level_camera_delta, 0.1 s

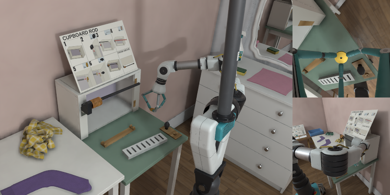R 107 1070 1481, -19 97 -17, 91 10 -41, 32, tips 0 -21 166, 21 11 167, -20 11 167. Base. Camera 1133, 4 54 84, 100 -7 0

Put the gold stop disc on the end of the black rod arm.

R493461515488489520485t500506497i489494495m511494495 B500500500
